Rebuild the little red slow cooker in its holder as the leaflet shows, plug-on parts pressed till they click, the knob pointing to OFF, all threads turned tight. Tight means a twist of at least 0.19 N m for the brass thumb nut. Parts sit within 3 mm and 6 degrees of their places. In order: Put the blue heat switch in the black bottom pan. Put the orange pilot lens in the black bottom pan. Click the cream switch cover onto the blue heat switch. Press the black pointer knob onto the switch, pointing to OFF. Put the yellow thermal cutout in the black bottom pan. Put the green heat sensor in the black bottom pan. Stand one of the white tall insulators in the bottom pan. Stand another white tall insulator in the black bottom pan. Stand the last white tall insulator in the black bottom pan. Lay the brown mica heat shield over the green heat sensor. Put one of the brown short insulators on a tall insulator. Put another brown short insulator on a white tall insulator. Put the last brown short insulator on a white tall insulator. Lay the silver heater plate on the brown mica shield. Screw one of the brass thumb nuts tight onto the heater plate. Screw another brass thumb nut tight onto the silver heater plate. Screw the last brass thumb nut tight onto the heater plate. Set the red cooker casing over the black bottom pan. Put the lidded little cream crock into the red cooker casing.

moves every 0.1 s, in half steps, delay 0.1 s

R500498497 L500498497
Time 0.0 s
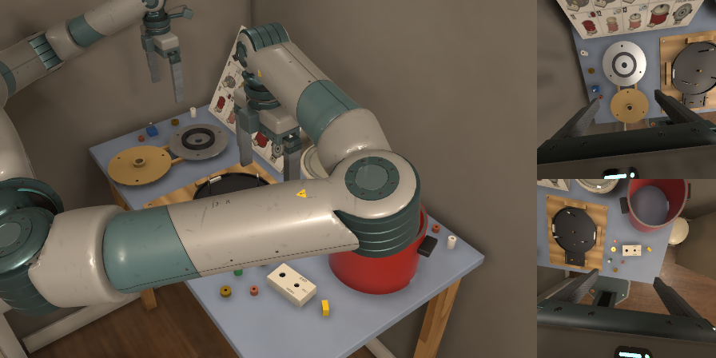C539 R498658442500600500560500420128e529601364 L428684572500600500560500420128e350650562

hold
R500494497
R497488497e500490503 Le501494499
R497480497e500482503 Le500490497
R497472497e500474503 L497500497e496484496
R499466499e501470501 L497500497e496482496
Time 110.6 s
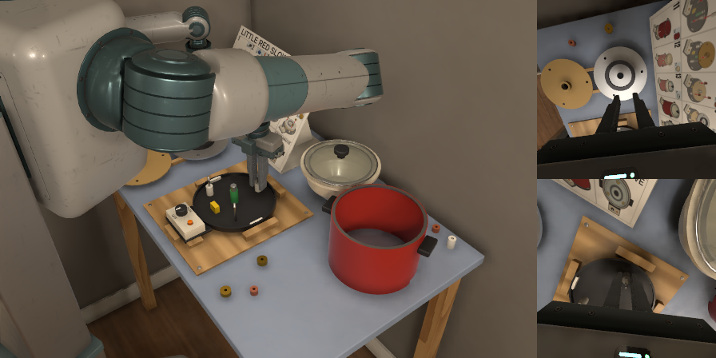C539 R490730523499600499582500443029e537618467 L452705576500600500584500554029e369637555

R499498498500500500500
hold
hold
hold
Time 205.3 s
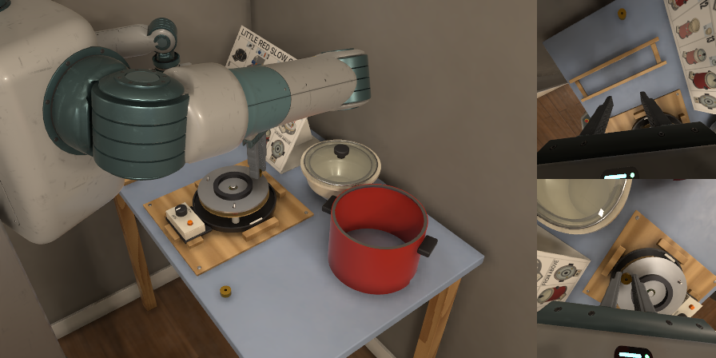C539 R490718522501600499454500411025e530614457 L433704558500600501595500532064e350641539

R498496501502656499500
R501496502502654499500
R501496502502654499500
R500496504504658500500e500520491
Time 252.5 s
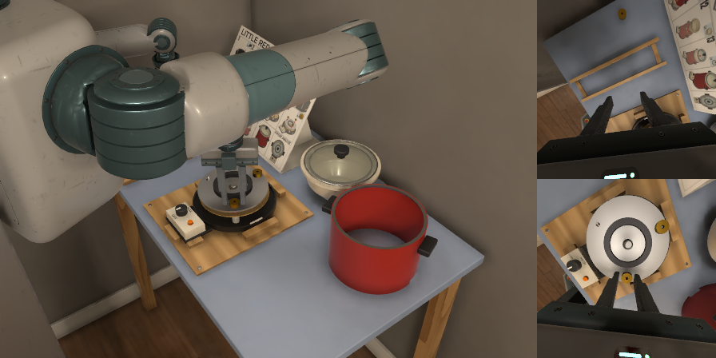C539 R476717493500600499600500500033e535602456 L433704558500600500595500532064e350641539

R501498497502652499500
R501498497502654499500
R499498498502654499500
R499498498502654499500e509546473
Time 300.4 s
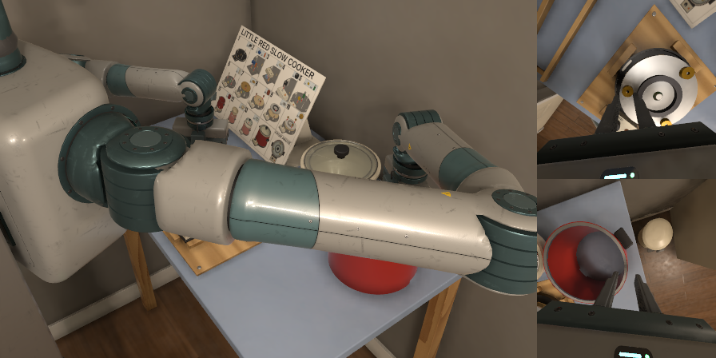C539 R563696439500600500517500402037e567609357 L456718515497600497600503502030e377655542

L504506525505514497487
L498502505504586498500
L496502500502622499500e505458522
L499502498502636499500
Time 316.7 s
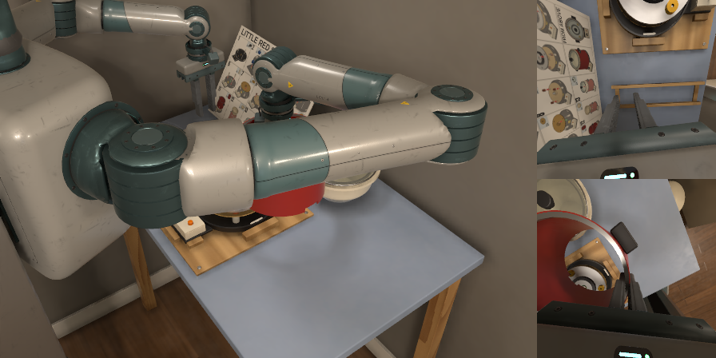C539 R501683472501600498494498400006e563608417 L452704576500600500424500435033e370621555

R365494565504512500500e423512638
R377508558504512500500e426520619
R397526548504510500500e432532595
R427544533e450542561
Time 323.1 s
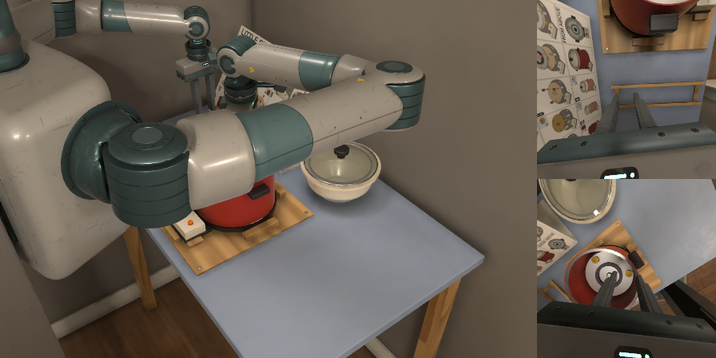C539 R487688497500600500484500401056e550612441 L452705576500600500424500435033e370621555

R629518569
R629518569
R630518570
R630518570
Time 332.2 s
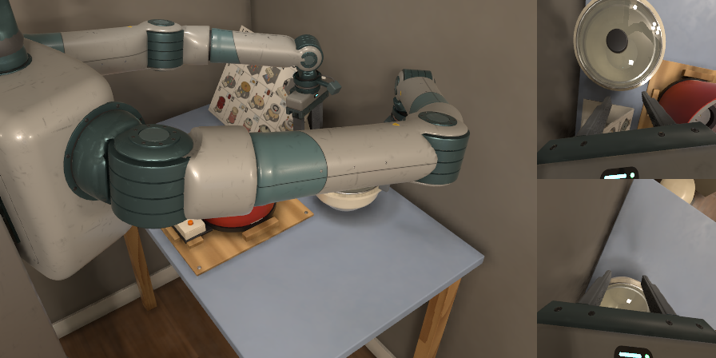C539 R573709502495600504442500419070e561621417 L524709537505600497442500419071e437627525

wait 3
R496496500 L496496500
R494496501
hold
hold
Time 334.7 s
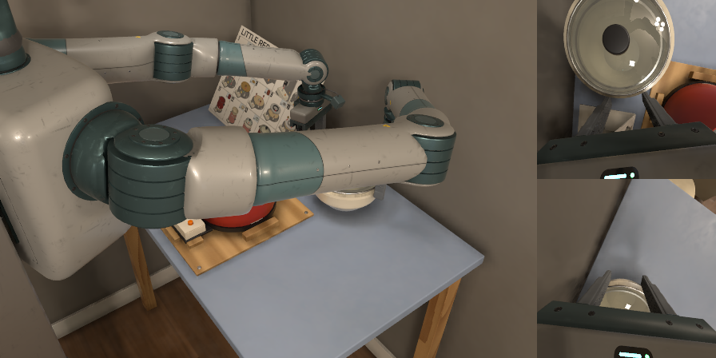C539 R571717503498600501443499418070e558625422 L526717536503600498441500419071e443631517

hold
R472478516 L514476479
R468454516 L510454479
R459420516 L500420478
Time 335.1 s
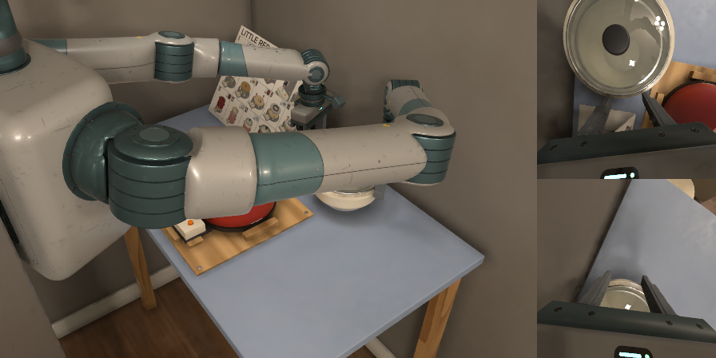C539 R571717503498600500443499418070e558625422 L526717536502600498441500419071e443631517

R447388516 L488388477e462446558
R432374512 L473374473
R421370509 L462372470
R415374510 L456374471
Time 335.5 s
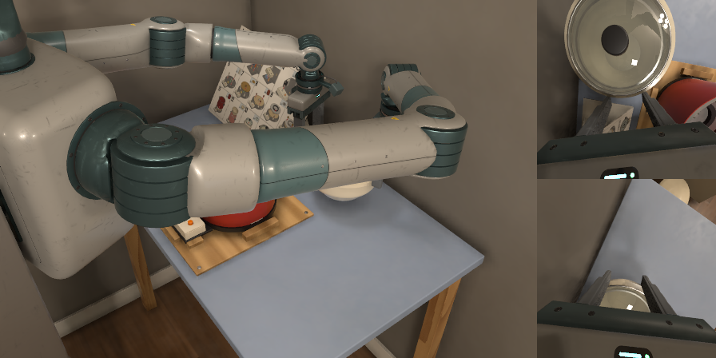C539 R569708504498600500443499418070e561619420 L524708537502600499441500419071e437624526

R412376509 L453376470
R411376510 L451376471
R408376509 L449378470e445444546
R403382507 L442382469e438444545
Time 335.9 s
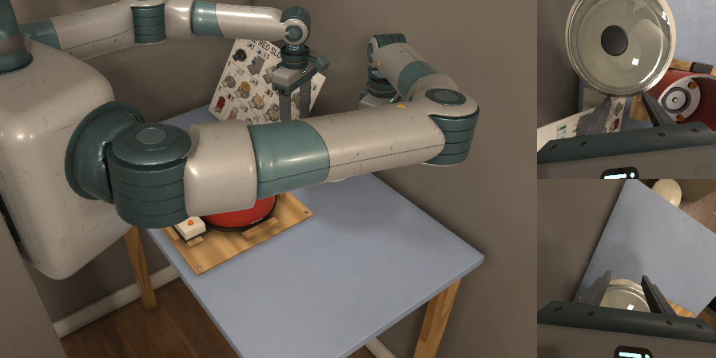C539 R558688502499600500443499418070e563610417 L514688535502600499441500419071e426615536

R394390507 L434390468
R381408505 L420408467
R367426503 L408428466
R357448501 L397448465
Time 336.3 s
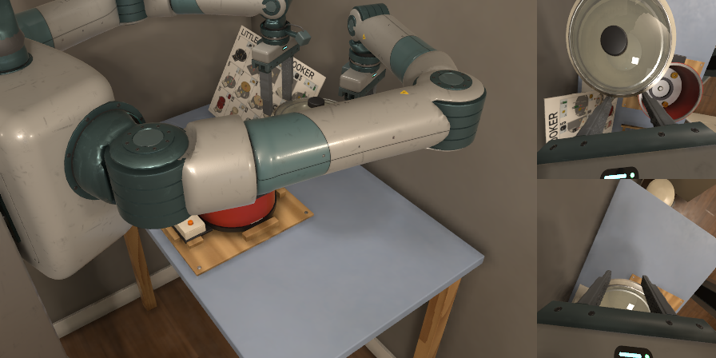C539 R548674501499600500443499418070e563603417 L504674534502600499442501419071e415607544

R351462502e487484531 L392464465
R348472501 L390472464
R347474500 L390476464
R347476500 L387476463e393496528
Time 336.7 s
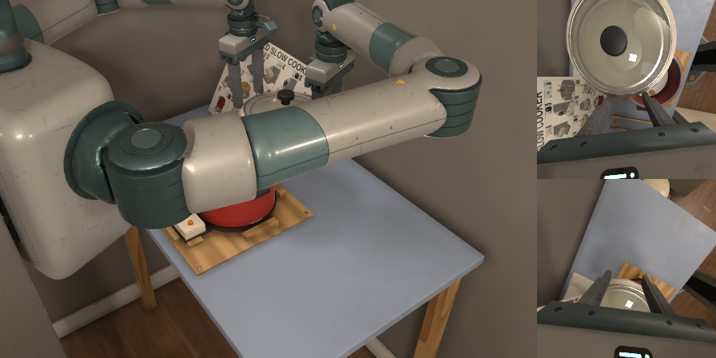C539 R528667499499600500443499418070e561600421 L483667532502600500442501419071e399605551

R347478500 L390480464
R354490500 L397490465
R366506501 L408508466
R392536504 L432538468
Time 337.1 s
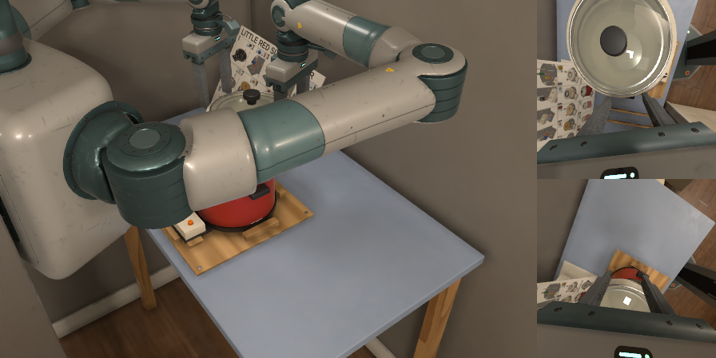C539 R509666497499600499443499418070e558598428 L464666530502600500442501419071e382604555

R419564508 L459566472
R445590510 L486590473
R462602513e495566507 L503600476
R472594512e496560502 L513594478
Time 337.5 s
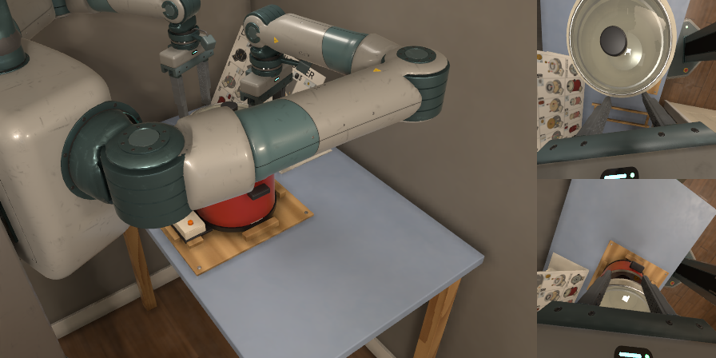C539 R497675496499600499443499418070e555604434 L452675529502600500442501419071e371610556

R475574513e497550499 L518576477
R475544513509504509500e497538499 L518546477
hold
hold
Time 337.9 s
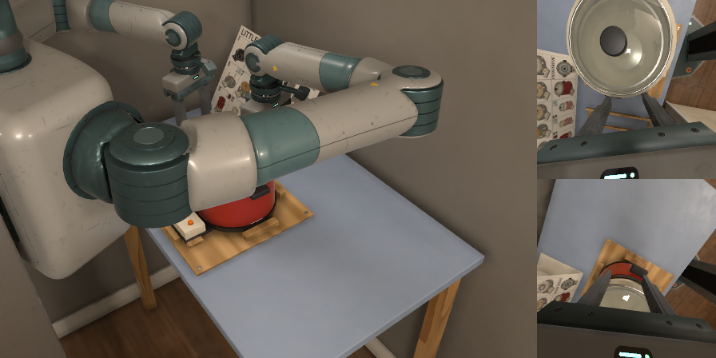C539 R497689496499600499443498418070e554611434 L452690528501600499442500419071e370618555

hold
hold
hold
R480494514 L521494480
R480500514 L523500479
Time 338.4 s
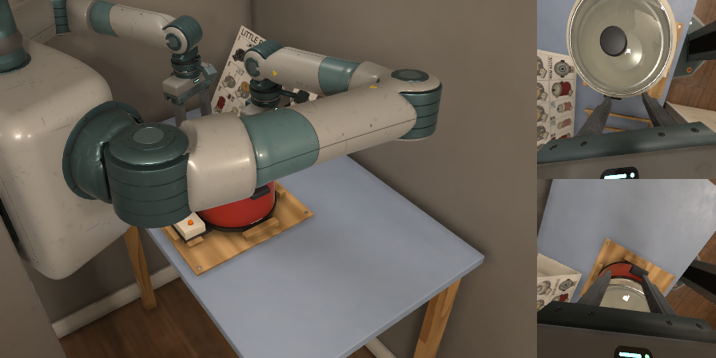C539 R497691496499600499443498418070e554612434 L452691528501600499442500419071e370619555

R480506514 L523508479
R480512514 L521512480
R479514515 L520514478
R479514515 L520514478
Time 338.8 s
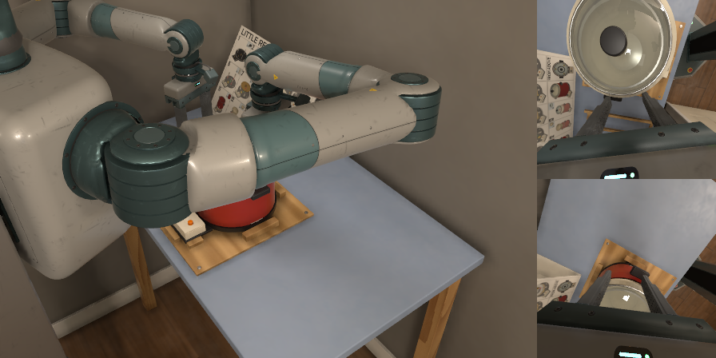C539 R497694496499600499443498418070e554614434 L452694528501600499442500419071e371620555

R478512514 L519514479
R478510514 L520512478
hold
hold
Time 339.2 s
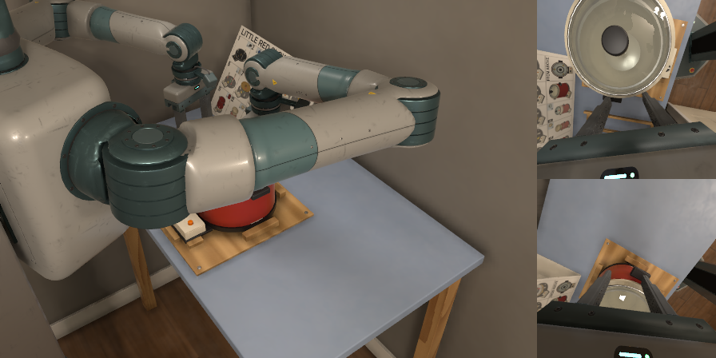C539 R497695495500600500444500417070e554615434 L452695528502600500442501419072e370622555

hold
hold
R491500509 L509504491
R504500500 L496502500
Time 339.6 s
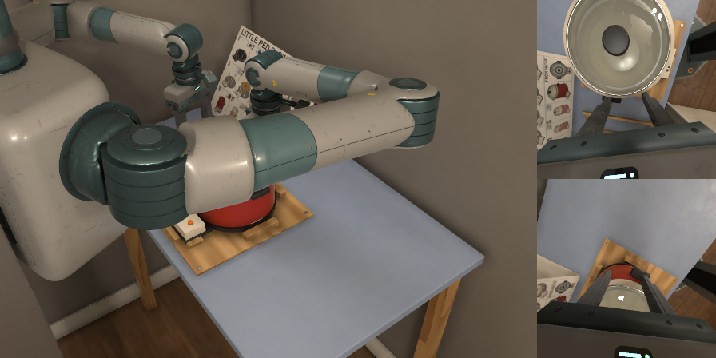C539 R497696495499600500444499417071e554616434 L452696528502600499441500419072e371622555

R514490493 L486494507
R522478486 L478480514
R520452483 L478454514
R514428484 L481428507e479456506
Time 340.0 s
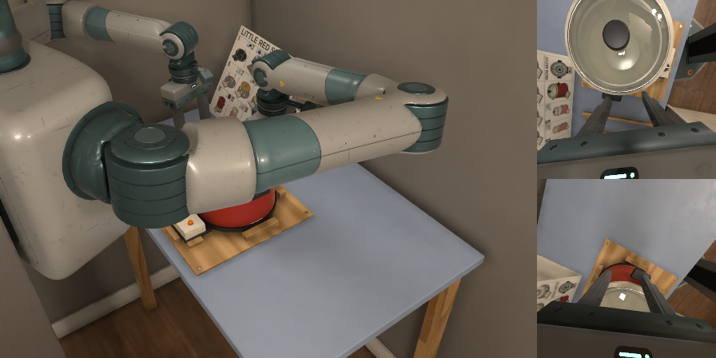C539 R499695495496600502443499418070e556616430 L450695530505600496442500419071e367622555

R508420489 L487420502
R505426493 L492426502
R503450496 L496450500
hold
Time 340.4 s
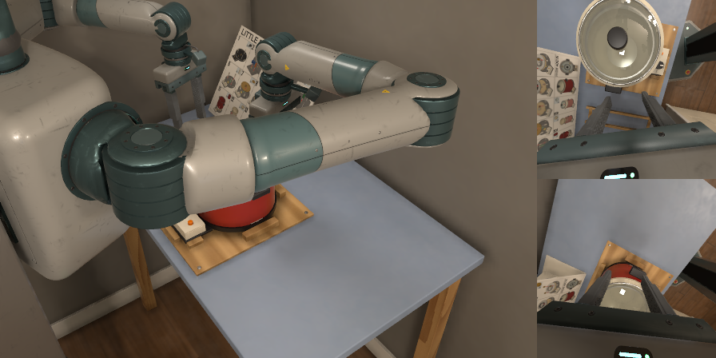C539 R500683493495600503442500418070e559610427 L449684530506600496442500419071e363616556

hold
R499494498 L499494498
hold
hold
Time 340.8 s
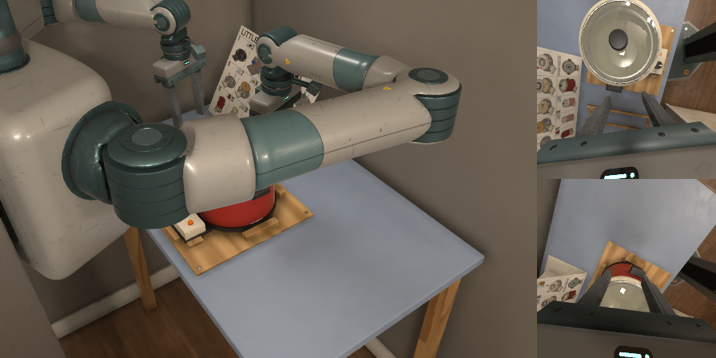C539 R501681493495600503442499418070e559608427 L449682530505600496442500419071e363614556

hold
hold
R501500497 L501498497
hold
L503498496
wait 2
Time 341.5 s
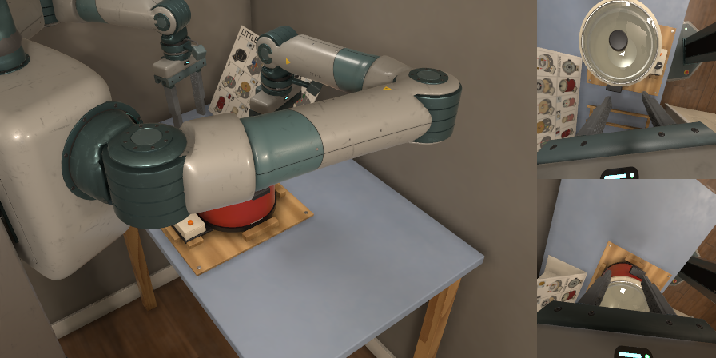C539 R501681493495600503442499418070e559608427 L449681530505600496442500419071e363614556

hold
R495516498 L500516496
R488534499503502501500 L501532493
R485554501 L502552490
R486564503 L506562490
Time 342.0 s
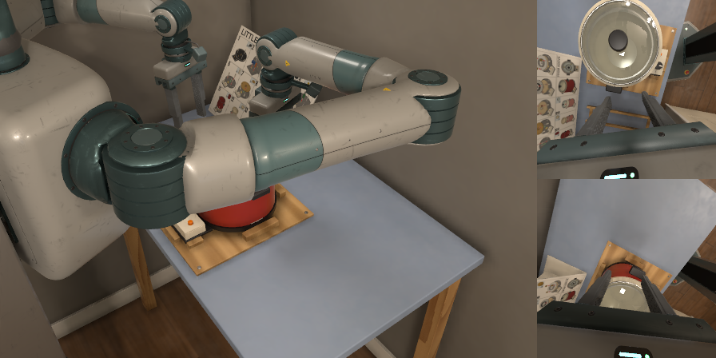C539 R500683493495600503442500419070e559609427 L449683530505600496442500419071e364615556

R488560504500500500500 L506562490
R490552503e490530512 L505552493
R493534504e492516511 L505536493
R492522502 L507522492
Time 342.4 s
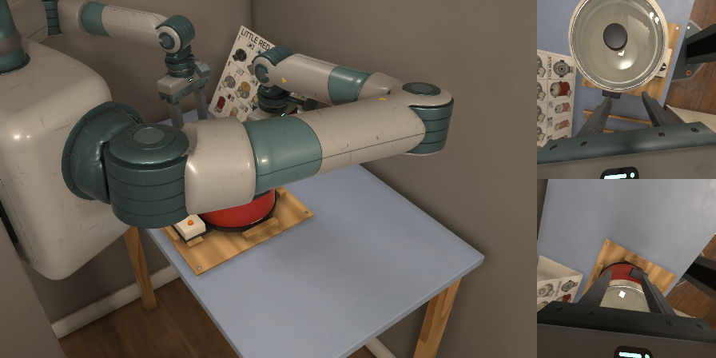C539 R498693494495600503442500419070e557615428 L450693529505600496442500419071e365620555

R488510504 L509510491
R486504507 L512504489
R484500508 L514500488
R485500510 L514498488
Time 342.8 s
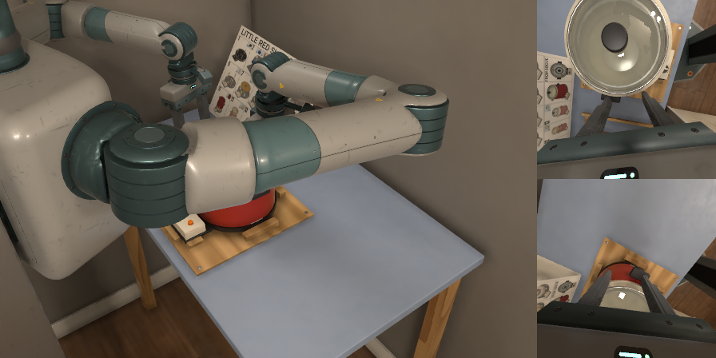C539 R497696495495600503442500419070e556616430 L451696528505600496442500419071e367622555

R483498511 L517498485500500500500
R480498514 L518498482
L519498481
hold
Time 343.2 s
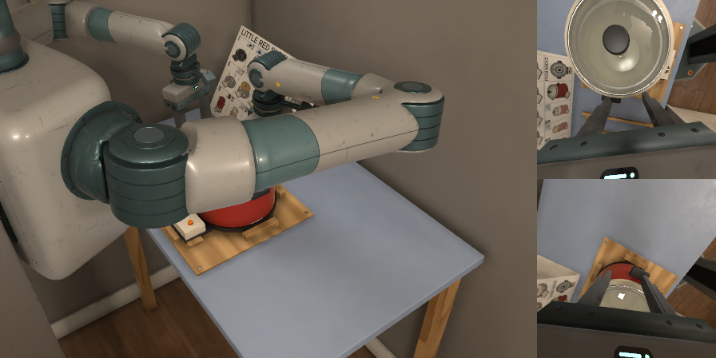C539 R497696495496600501442499418070e555616432 L452696528503600498442500418071e369622555

hold
hold
R480494514 L520496481
R480490514 L520492483
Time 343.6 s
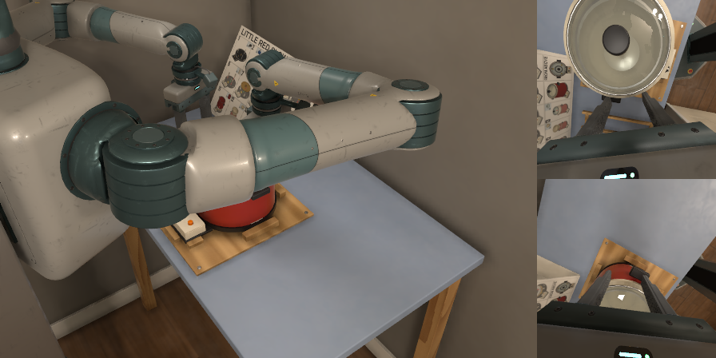C539 R497696495498600500443499418070e555616433 L452696528502600499442500418071e370622555

R481490516 L520490483
L521490485
R481490516 L520492483
R480494514 L520494481
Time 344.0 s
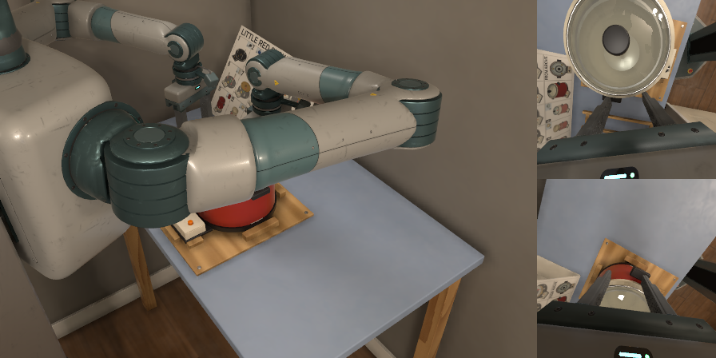C539 R497696496498600500443499418070e555616433 L452696528501600499442500418071e371622555

L519496481
R480496513 L519498481
hold
hold
R493496504 L506498490
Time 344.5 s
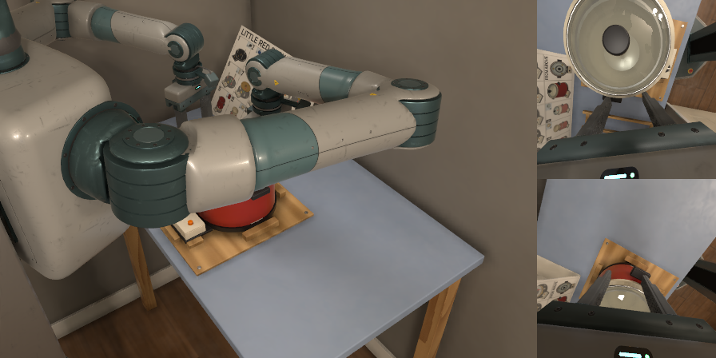C539 R497696496498600500443499418070e555616433 L452696528501600499442500418071e371622555

R504496495 L495496498
R514488488 L485488506
R523474484 L477476512
R522450482 L475452513
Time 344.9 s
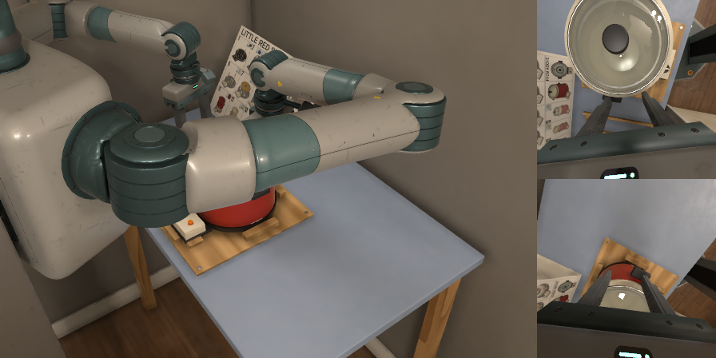C539 R498695495496600502442500418070e556616431 L451695529504600497442500418071e368622555

R515430486 L482430509e479458506
R509422491 L488422504
R505428493 L493426504
R503450496 L496450500
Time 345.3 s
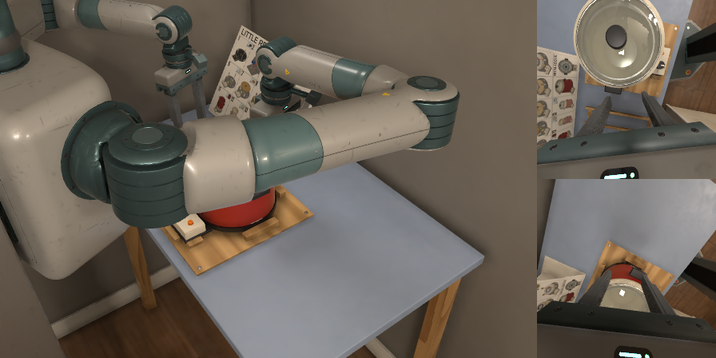C539 R500687493495600504442500419070e559611426 L449687530505600497442500419071e364617556

L497470499
hold
R499494498
hold
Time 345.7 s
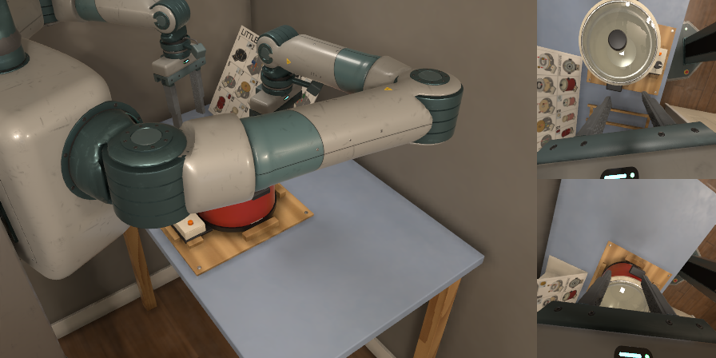C539 R501681493495600503442500419070e559608426 L448681531505600496442500418071e363613556

hold
hold
hold
hold
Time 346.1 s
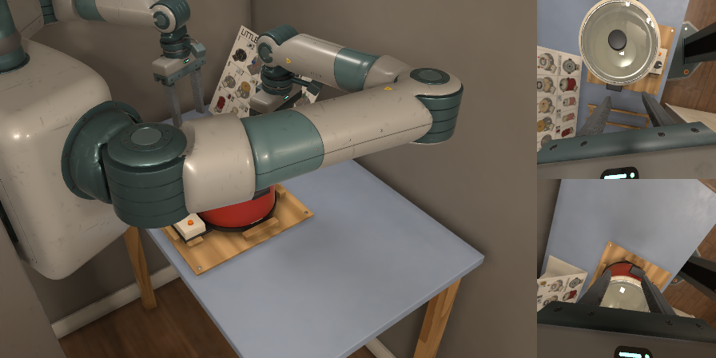C539 R501680493495600503442500419070e559608426 L448680531505600496442500418071e363613556

hold
hold
hold
hold
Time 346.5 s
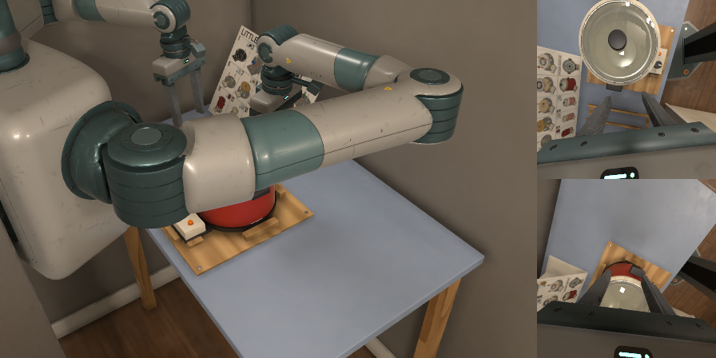C539 R501680493495600503442500419070e559608426 L448680531505600496442500418071e363613556

done
